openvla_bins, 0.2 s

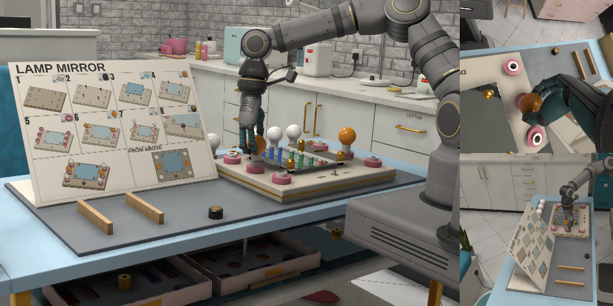R 58 -20 1286, 18 77 61, -43 62 -66, 34, tips 11 14 104, 21 60 105, 5 60 105. Base. Camera 1234, 4 -97 -24

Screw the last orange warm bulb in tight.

128 128 129 124 216 149 62 128 128 128 128 128 128 128 128 128 128 128 128
